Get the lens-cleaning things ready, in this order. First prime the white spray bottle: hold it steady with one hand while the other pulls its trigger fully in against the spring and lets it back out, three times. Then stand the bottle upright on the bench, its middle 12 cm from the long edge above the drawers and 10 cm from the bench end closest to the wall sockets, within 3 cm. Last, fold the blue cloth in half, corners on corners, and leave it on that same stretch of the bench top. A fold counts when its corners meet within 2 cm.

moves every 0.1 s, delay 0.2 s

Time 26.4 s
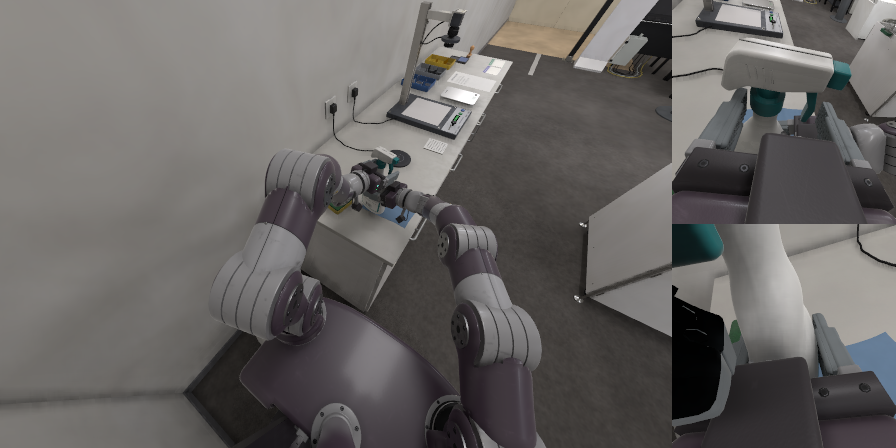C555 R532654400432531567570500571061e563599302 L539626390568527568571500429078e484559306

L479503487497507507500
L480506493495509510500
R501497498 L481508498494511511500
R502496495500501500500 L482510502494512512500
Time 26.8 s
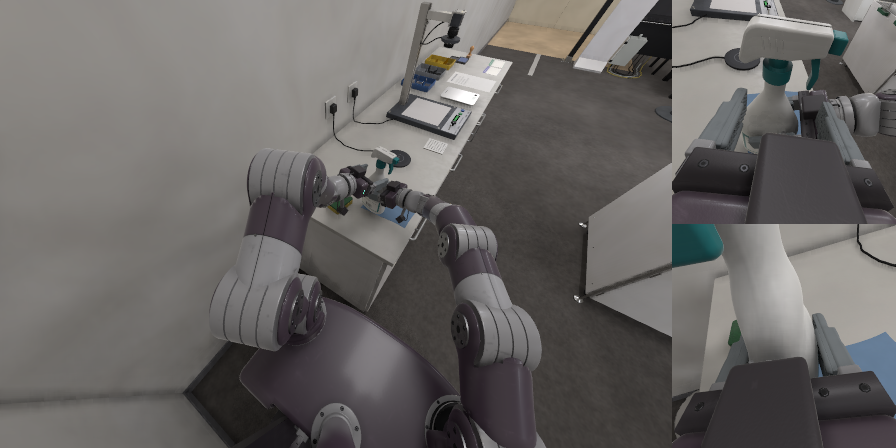C555 R532654400432531567570500571061e564600303 L530628385571536560563503423078e480556305

R503496491500502500500 L483511504494512512500
R505496483500504500500 L485512505494512512500
R506495476500506500500 L486513506494512512500
R505496471500508500500 L487514507494512512500
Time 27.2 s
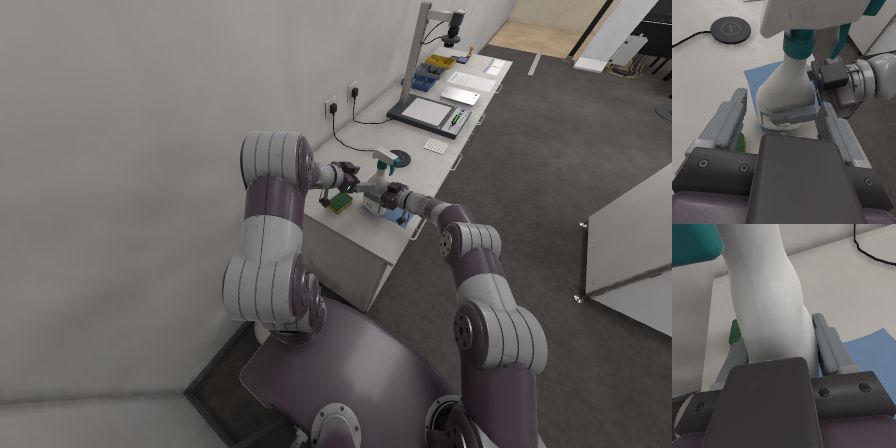C555 R534654395436531570574500567061e564595300 L522634387573555540545505411078e477554312

R504498469500508500500 L488514508495512512500
R501501469500508500500 L490515508495511512500
R500504471500508500500 L490515509495511512500
R498508475500507500500 L491514509495511512500
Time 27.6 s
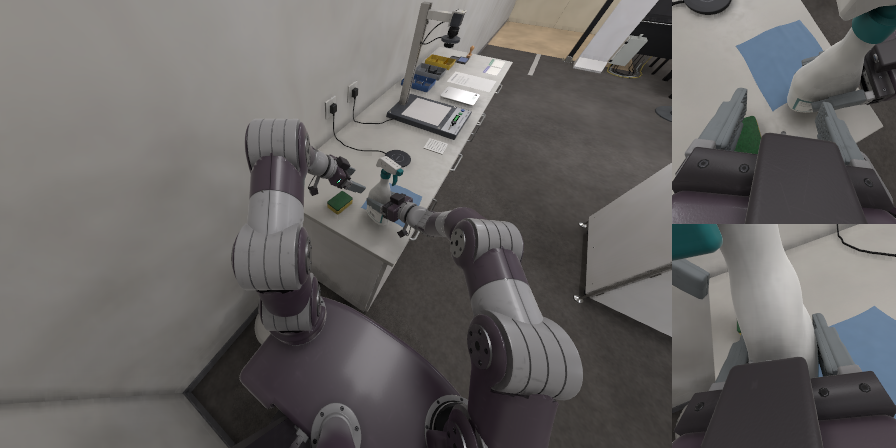C555 R535654382446531578582500557061e562584294 L517641392568570522527504404078e476556324

R498510481500505500500 L492512509495510511500
R498510488500503500500 L495509506497507508500
R499508494500502501500 L497505503498504505500
R500505496 L498501500
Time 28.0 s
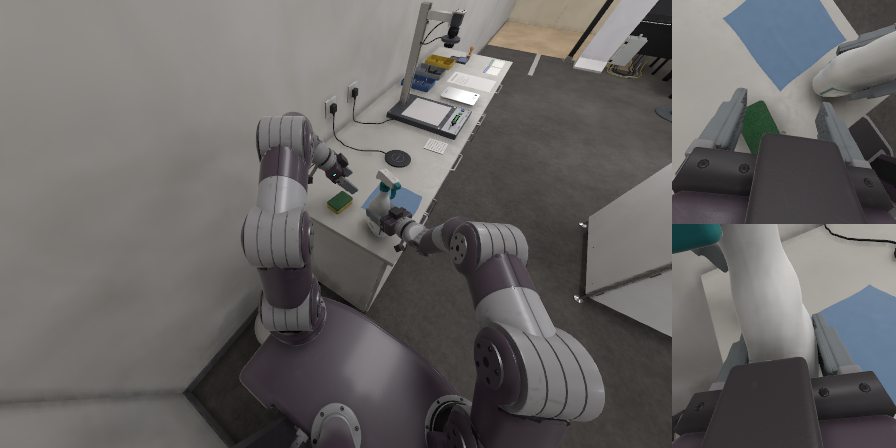C555 R535658376451531582586500551061e560583291 L514646395560580509514500401078e477561333

R500501497 L499499499500500501500
hold
hold
hold
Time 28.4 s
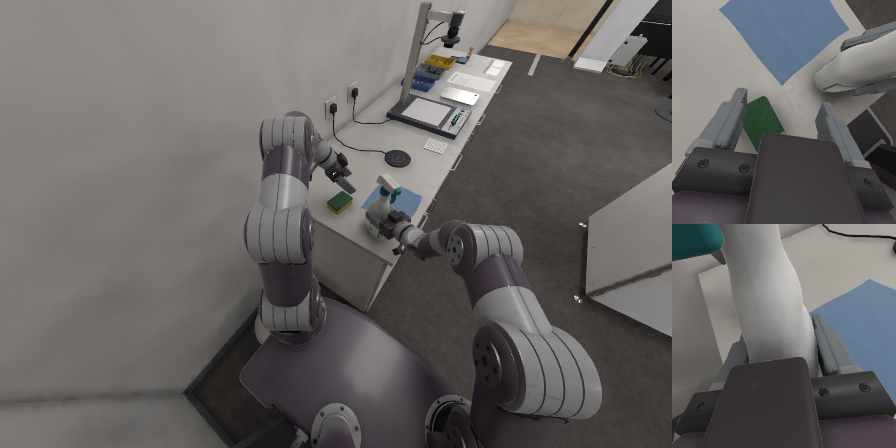C555 R535660376452531582586500550061e559584292 L513646396558581507513500401078e477562334

hold
L502501498500501500497
R500500498500500500532 L504504499500502501492
R502498493 L506508500500503501500
R507496487500500500519 L507511500501504502494
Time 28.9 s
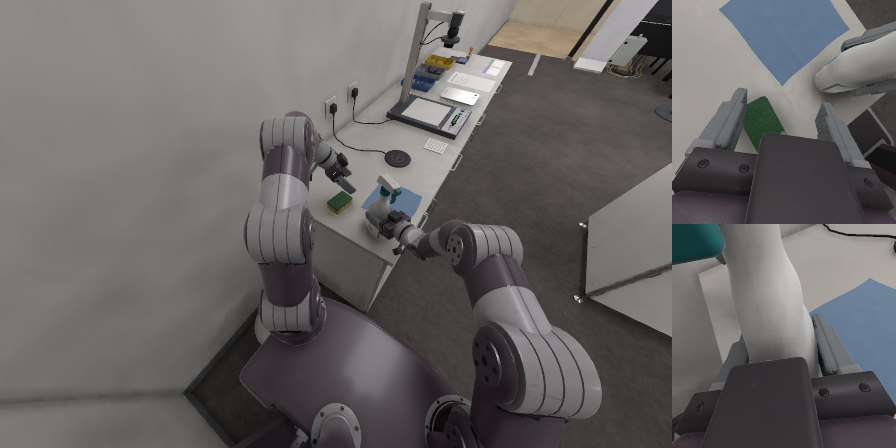C555 R535660376452531582586500550062e559584292 L514647396558581507512499401070e478562335

R513492478 L509513499501505502500
R518490470499500499500 L510514499500506502493
R521490467497499498500 L510514500500506502500
R524492468495499497500 L510514500501505502494
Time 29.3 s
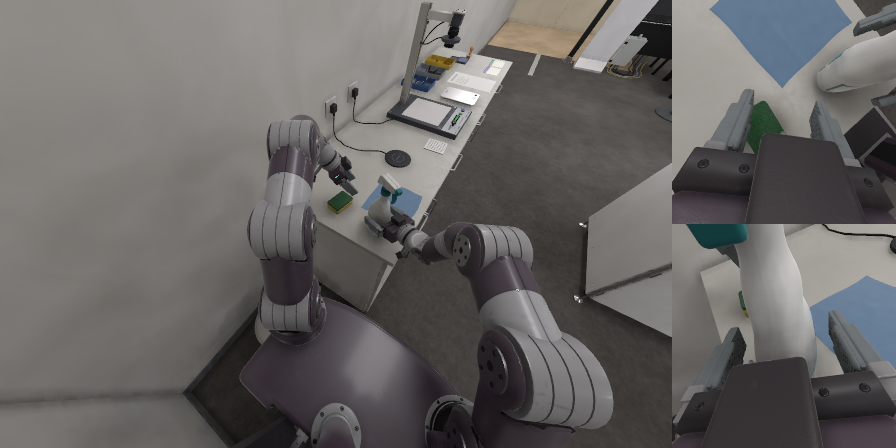C555 R540657367452532582587500550094e563578288 L518654397556583502504500400057e480567338

R526496477492498494500 L509514499501505502500
R528501486488497492497 L510514499500505502493
R529507499485496491500 L511514500501505502500
R528512510484496490485 L510514499501505502494
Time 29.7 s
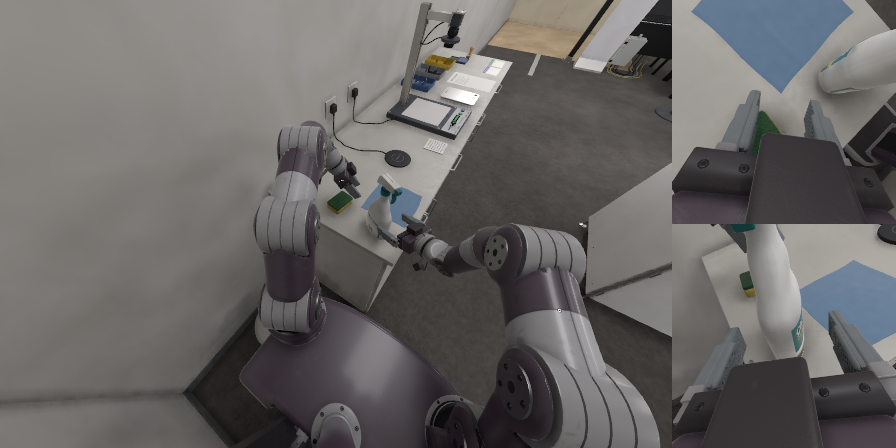C555 R549656358453542578585499552093e569570282 L521659397554584498496500400044e483572342

R524515518484497489500 L510514498500505503500
R519517522484498489477 L511513498500505503494
R513518524485498489500 L511513498501505502500
R508519524485497489479 L511513497501505502492
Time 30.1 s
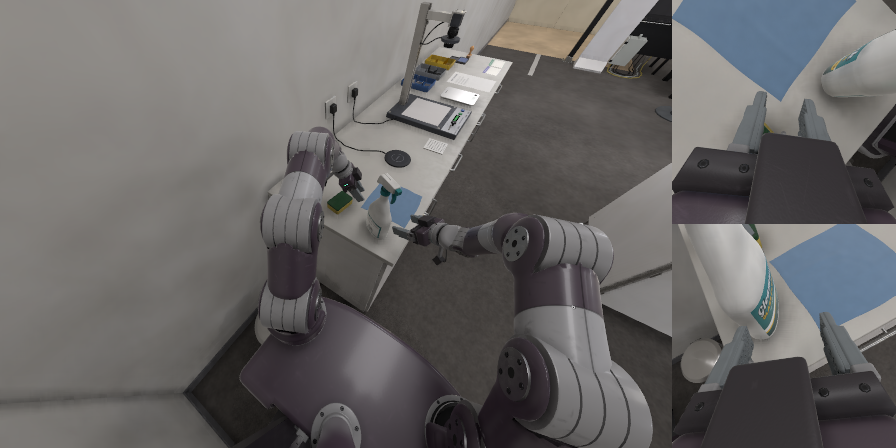C555 R561663364458568560582500557053e572570287 L526667397550587494488500401032e487577345

R503519523486497489500 L511512497500505502500
R499519521487498490493 L510510496500505502500
R497514515490499492500 L508508496500504501500
R497509508494500495500 L505504497
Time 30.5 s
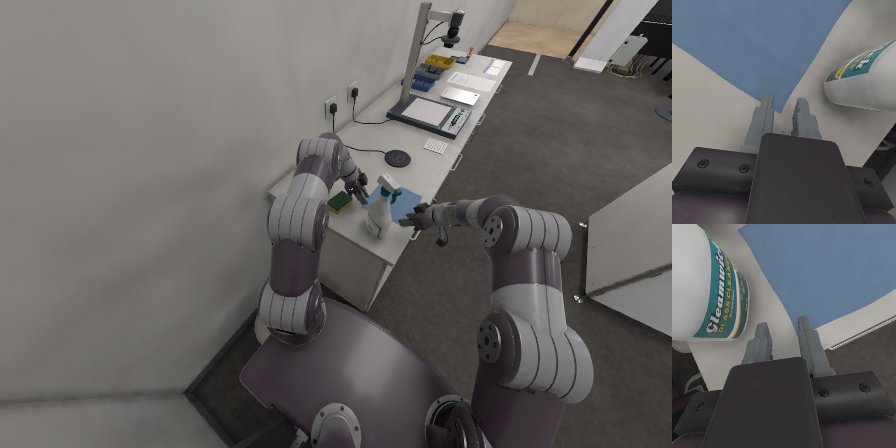C555 R563670373466583544580500560024e569580297 L530672396547588490481499402024e491581347

R497504502497500497500 L503501497501501500500
R499500499 L501499498
hold
hold
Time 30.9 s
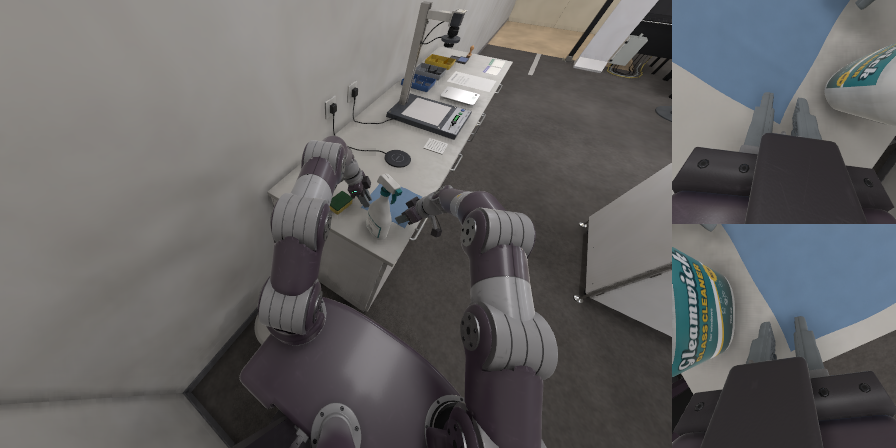C555 R562674377471589537579500561025e567584299 L532674395546588489478500403024e492583347

hold
hold
hold
L500499499
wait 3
R503505499 L501504499
R506510499 L502510500
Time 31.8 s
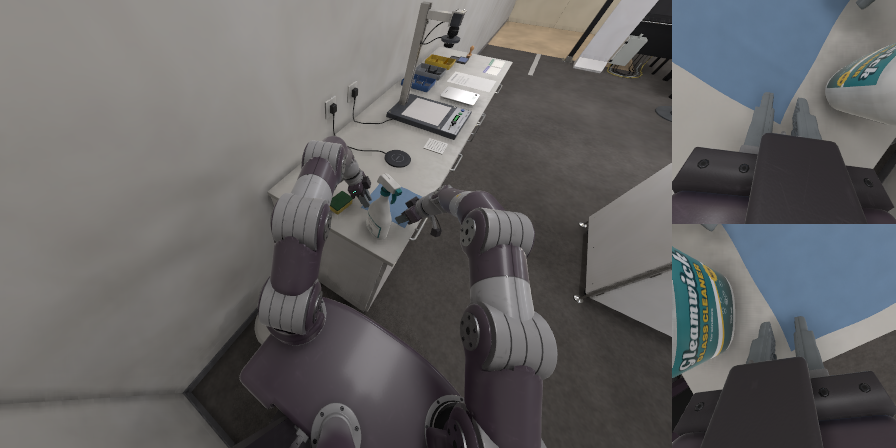C555 R562674377472588537579500561025e567584300 L532674396546588490478500403024e492583347

R505512499 L502512500
R503511499 L501510499
R501509498 L500509498
R500507498 L500507498
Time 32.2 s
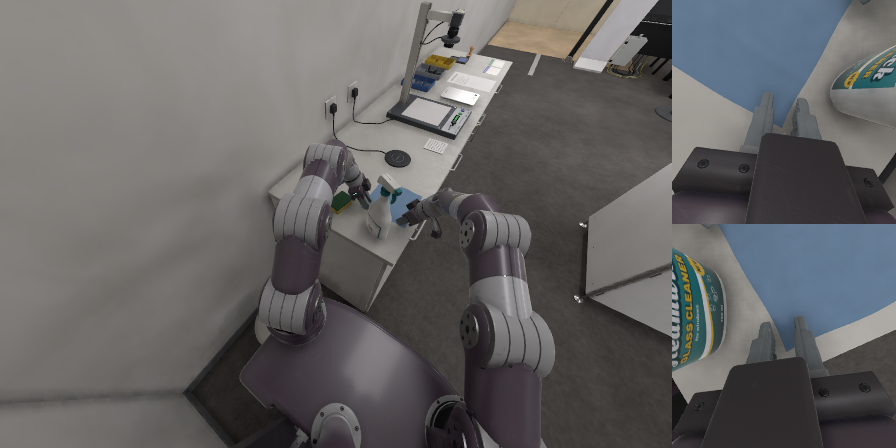C555 R564678377471588537579500561025e568588301 L533679396546588489478500403024e492586348

hold
hold
L500502499
hold
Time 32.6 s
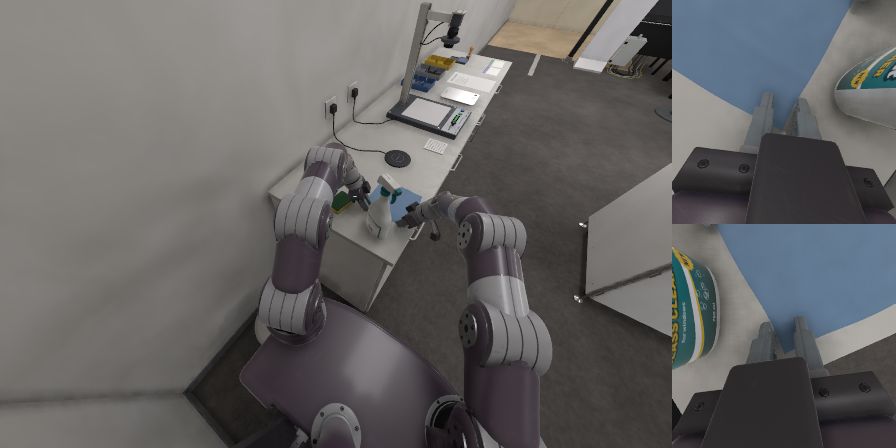C555 R564680378472588537579500561025e569589301 L533681396546588490478501403024e492588349

R500502499500500500494 L500502498499500501494
L500502499
R500502499499500501492 L501502499500500500495
R501502499 L501502499500500500500
R501502500500500500494 L501502499499500500494
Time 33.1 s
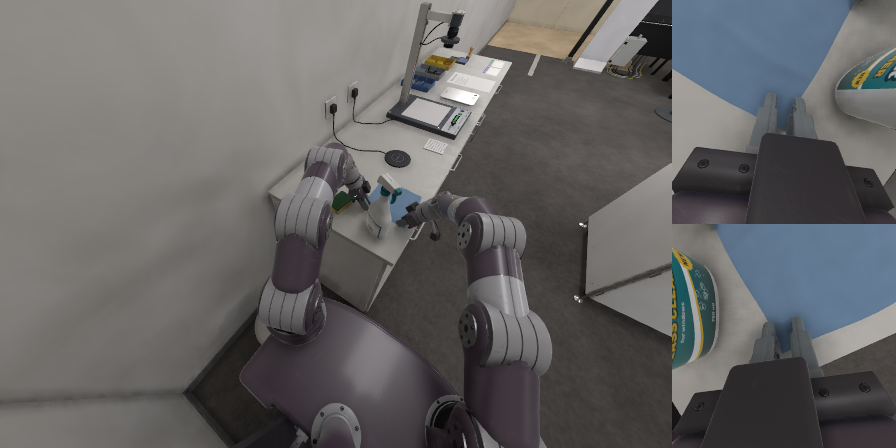C555 R564680378472588538579500561012e569589302 L533681397546588490478500403013e493588349

R501501500500500500494 L501502499499500500494
R500501499500500500495 L501502499500500500495
R500501500 L502502500
hold
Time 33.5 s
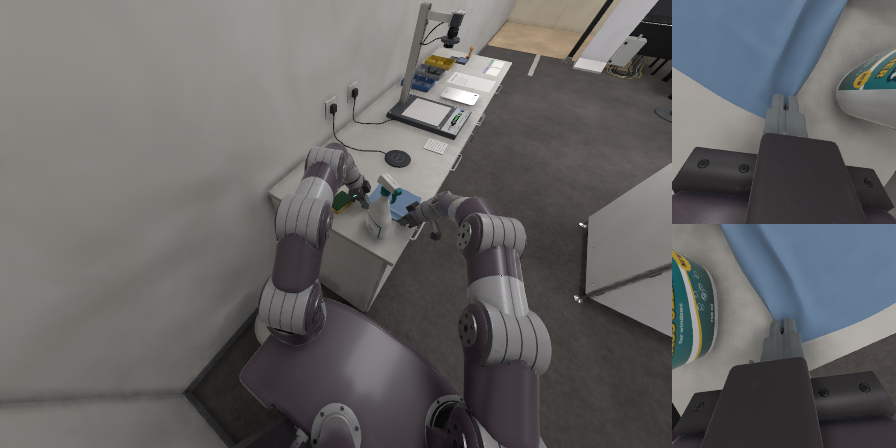C555 R565680378471588537579500561002e569590302 L533681397546588489478500403003e493588350

hold
hold
R500496499 L501497499500498500500
R500490499 L501490499500497500500
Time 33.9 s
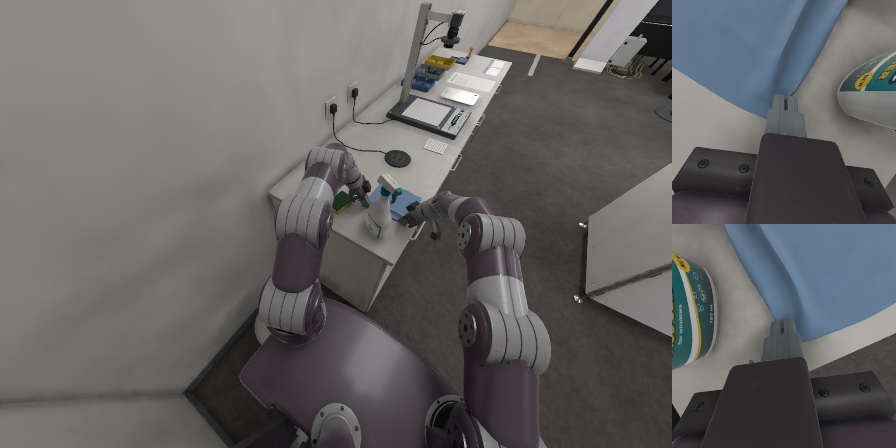C555 R565680379472588537579500561002e569590302 L533681397546588490478500403002e493589350

R500478500 L500478500500495500500
R500469499 L499469499500493500500
R500464498 L499464499500492500500
R499464499 L500463500500491499500
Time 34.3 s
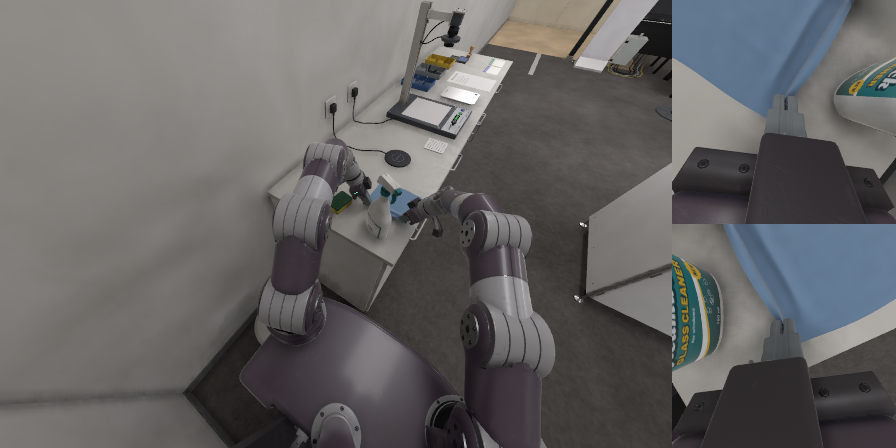C555 R564672378472588538579500561002e568584299 L533673397547588493485500401002e492581346

R499464501 L500464501499491499500
R500468501 L500468502499492499500
R500475501 L500475502500494500500
R500484500 L500483501500496500500
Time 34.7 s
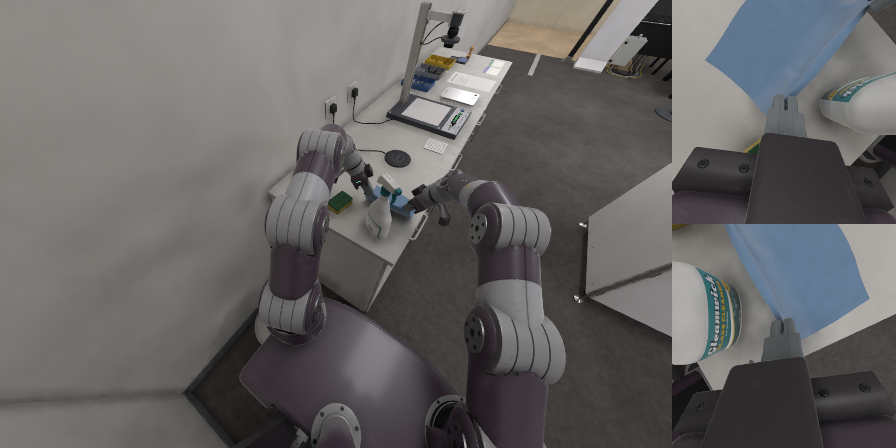C555 R564657379472588538579500561002e568576297 L533658398548588499499500400002e491571341

R500492499 L500492499
hold
R500499499
hold
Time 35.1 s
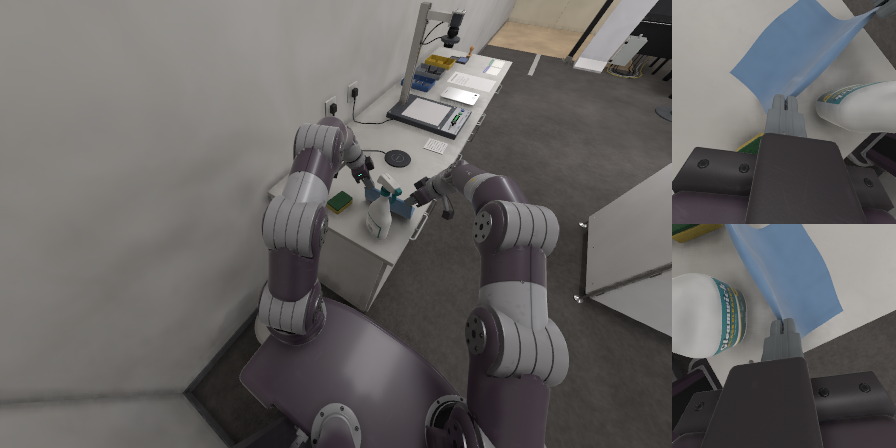C555 R564653380472588537579500561002e568575296 L533654399548588501502500400002e490569340

hold
R502502501501502501500 L502502501500499499500
R504507504502504501500 L504507503500498499500
R507514509504507502500 L507514507501497498500
R510518513507510503500 L510520511501496497500
R512521514508512503500 L512522514501495496500
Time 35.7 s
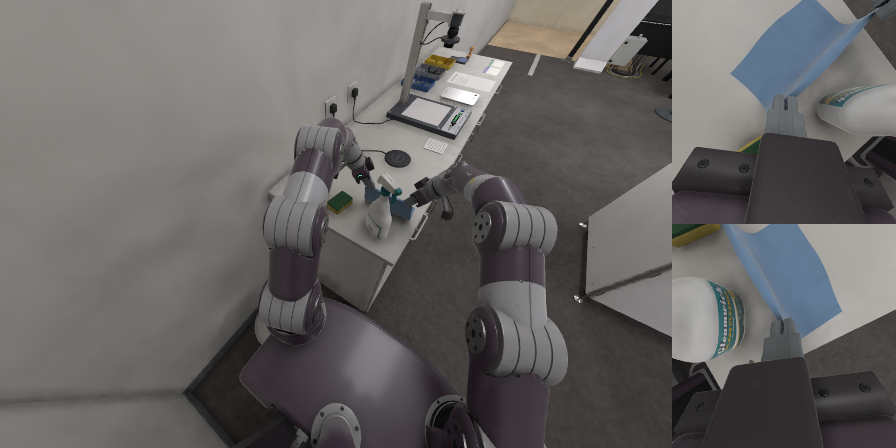C555 R565656381472587540582500557002e568577297 L534656400549587501504499400002e491572342

R512522515508513503500 L512523516501494496500
R512522515508513504500 L511523516501494496500
R513523515508514504500 L510522516501495496500
R513522514508513503500 L510521517502495497500
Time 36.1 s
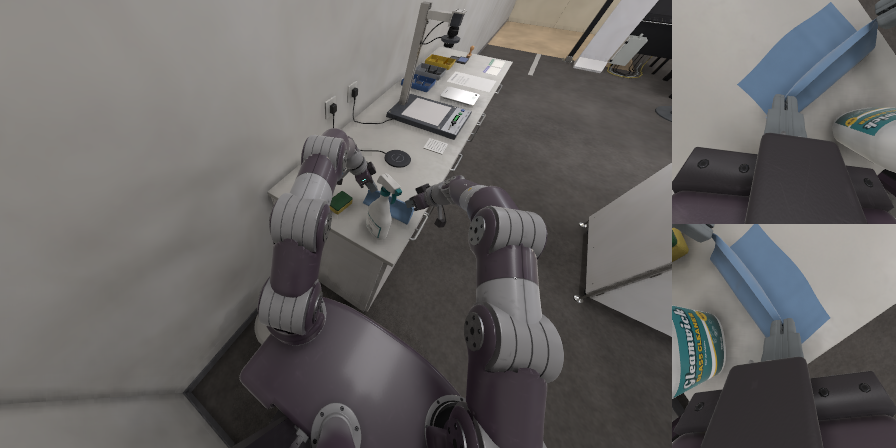C555 R570665388476581553591499542002e570584299 L539667407553584505511499401002e493583347

R512520513508512503500 L509519516502495497500
R509514509506509502500 L507514512501496497500
R506510505504506501512 L504508508501497498512
R503504502 L502503504
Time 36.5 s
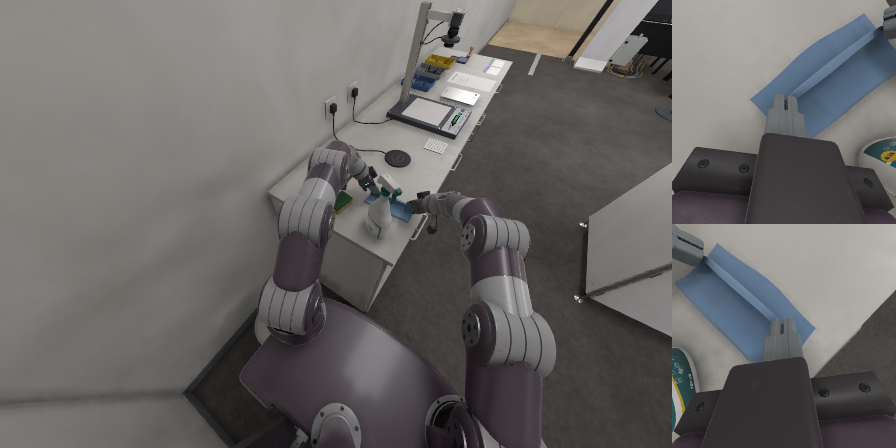C555 R575675394483574565597500526002e571593301 L543676414557582509517499402002e494593351

R502502500501502500500 L502500502
R502500501 L502500501
R503501502 L502500503
R506501503 L502501506
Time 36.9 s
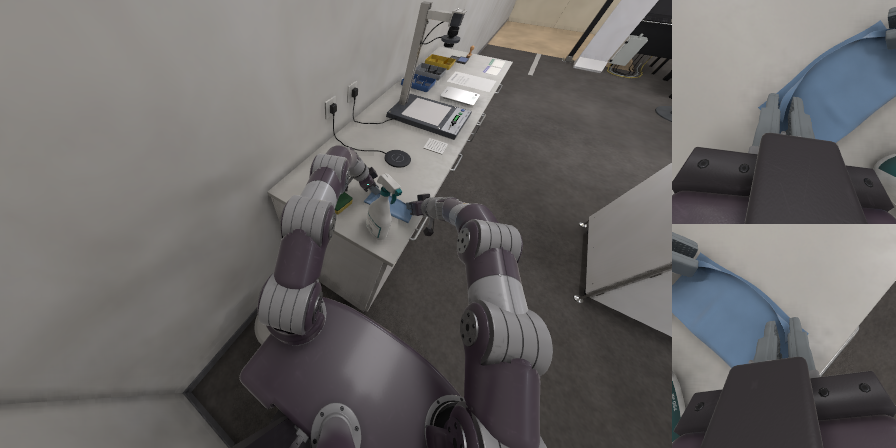C555 R576677396485572568598500521014e571596302 L544678416557581511519500402014e495596352

R508503504 L502503508
R509502505 L502503509
R509502504 L502502509
R507499504 L503499507
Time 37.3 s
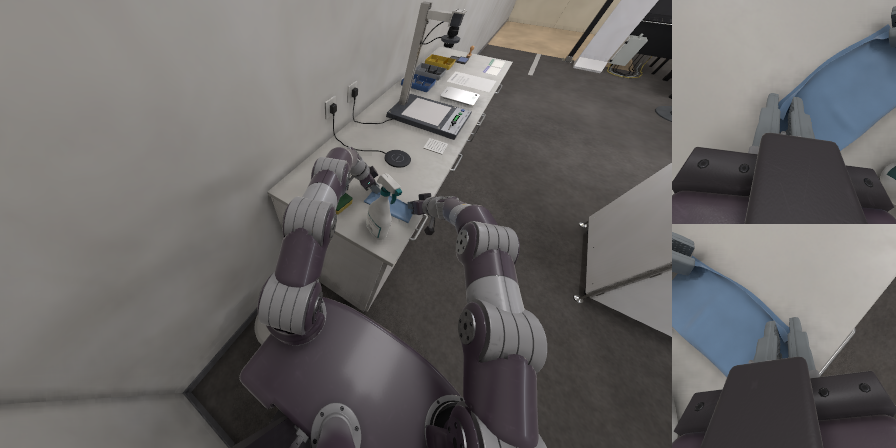C555 R579678398485572567598500521014e573600302 L545679420557581511519500402014e495601354

R505496503 L502496504
R503488499 L500488501
R502480496 L497480500
R501485496 L497484499
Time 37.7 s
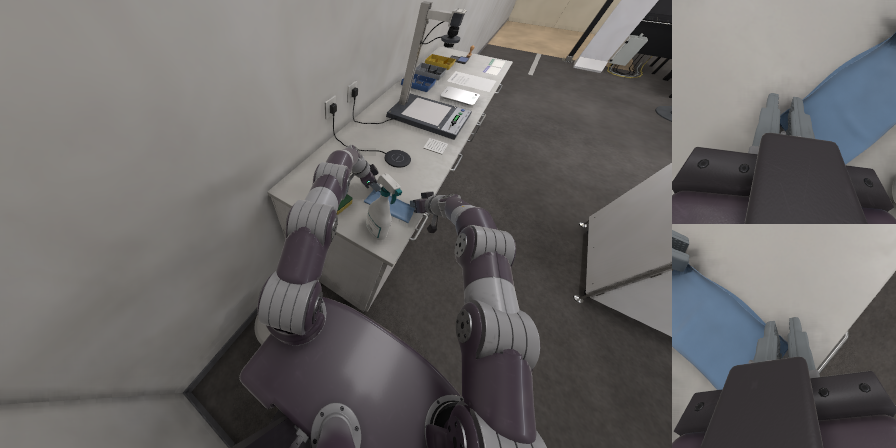C555 R582678400485572568598500521014e574601302 L546679423557581511519499402014e495603355

R500494497 L499494498
hold
hold
R502494495500500500511 L497493499500498500511
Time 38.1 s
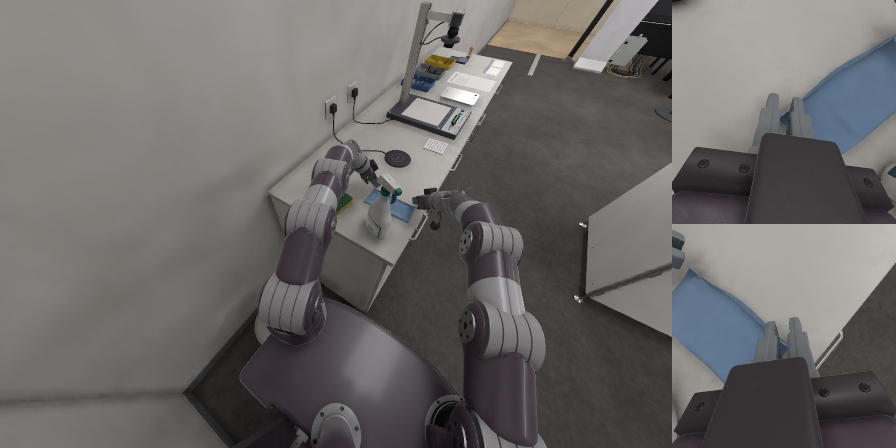C555 R582673400485572568598500521014e574598302 L545674423557581511519500402014e495601355

R504486491500500500540 L493484499500495500540
R507474486 L487473500500491500500
R509467482500499500531 L483465501500488500534
R510463479 L480461502500487500500
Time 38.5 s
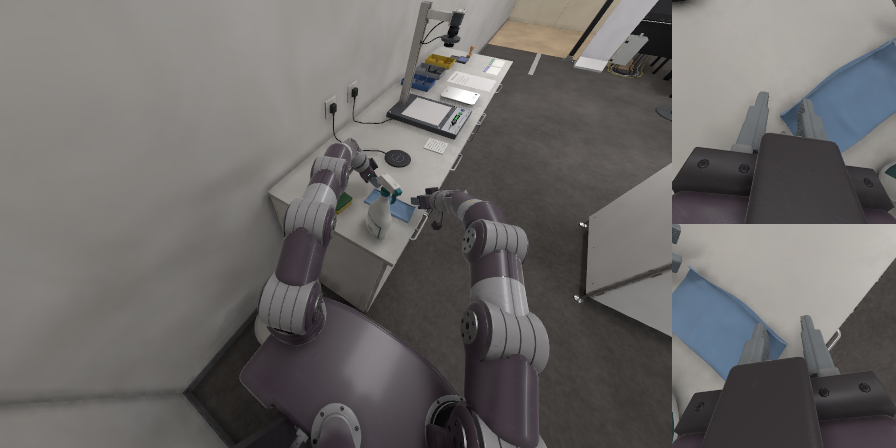C555 R583669398485572568598500521054e575591300 L543670423557581514524500403054e493594353

R510464480500500500511 L481462502500488500511
R508473485 L486471501500490500500
R506483490 L491482500500494501500
R503492495 L496491500500497501500
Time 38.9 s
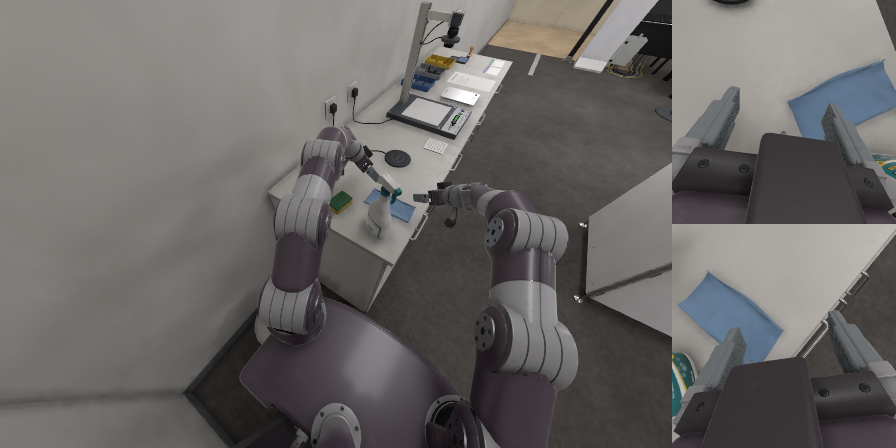C555 R587654391485572568598500521094e577577294 L535654425554581525542500409094e490579348

L499496500500499500500
R500499498
hold
hold
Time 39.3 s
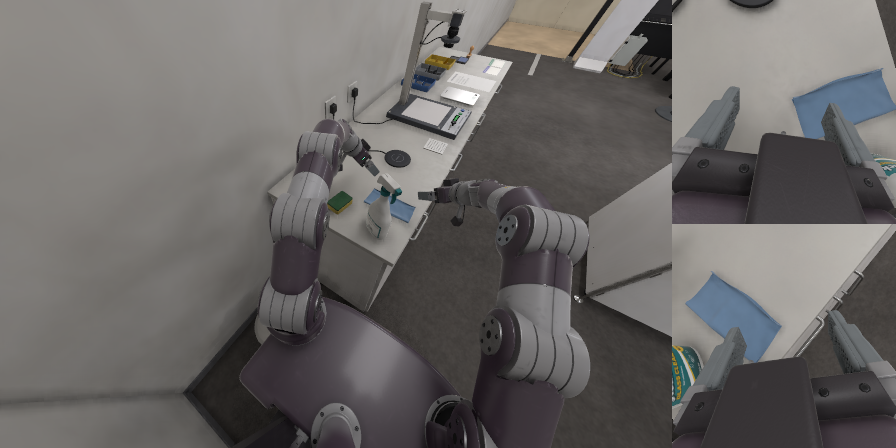C555 R588652389485572568598500522094e577575293 L533652426552581527546500411094e489578347

hold
hold
L501498498
hold
hold
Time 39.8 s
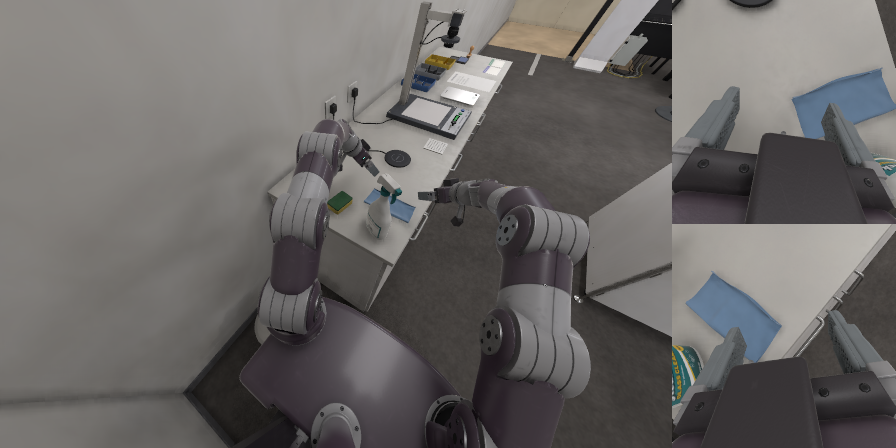C555 R588652389485572568598500522094e577575293 L533651425552581527546500411094e489578347

L500499498
hold
hold
hold
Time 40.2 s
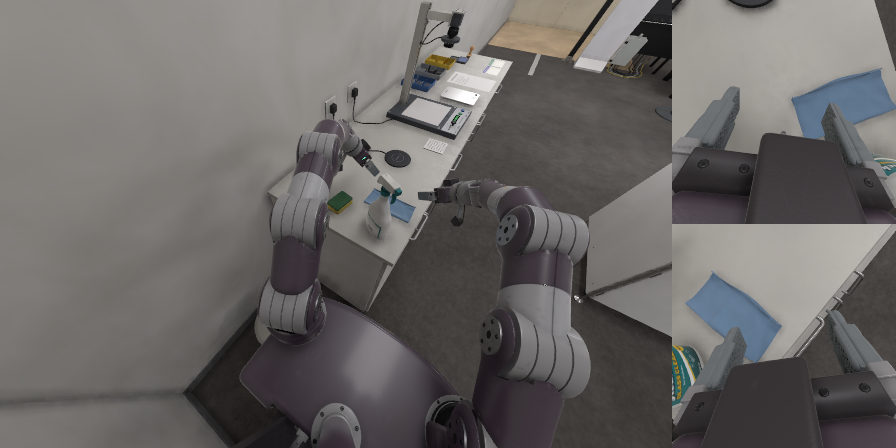C555 R588652389485572568598500522094e577575293 L533652425552581527546500411094e489578347

hold
hold
hold
hold
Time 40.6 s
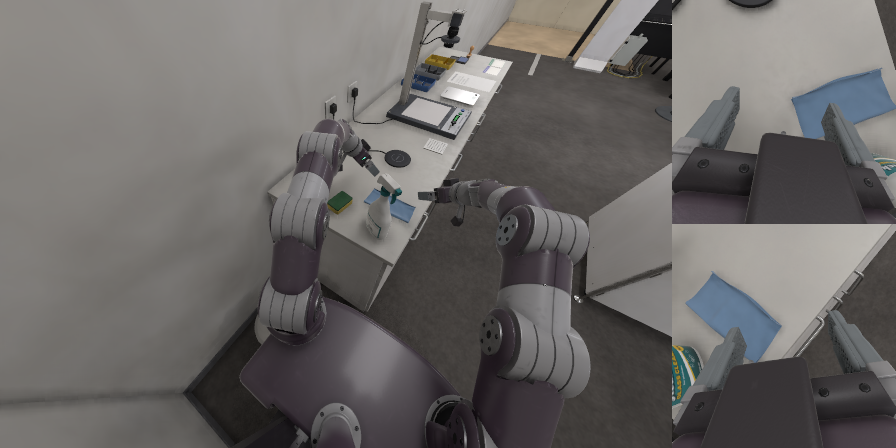C555 R588652389485572568598500522094e577575293 L533652425552581527546500411094e489578347

done
